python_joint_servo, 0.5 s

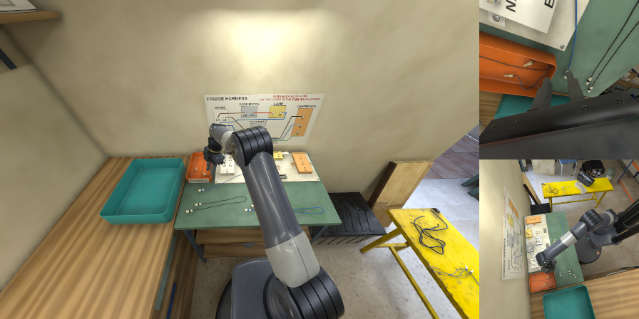R joints -24 61 50 19 76 68, 568 306 98, -22 25 -94, -76 -65 0, 28. Torso joints 480. Base. Head 0 45. Camera 23 155 728, 71 0 -71, 0 -100 0
arm.servo_j([-0.421, 1.067, 0.866, 0.334, 1.320, 1.181])
arm.gripper.move(0.028)
torso.move(0.480)
base.move(0.000, 0.000, 0.000)
head.move(0.000, 0.786)

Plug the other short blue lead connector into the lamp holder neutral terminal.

arm.servo_j([-0.351, 1.036, 1.147, 0.852, 1.139, 1.121])
head.move(-0.003, 0.786)
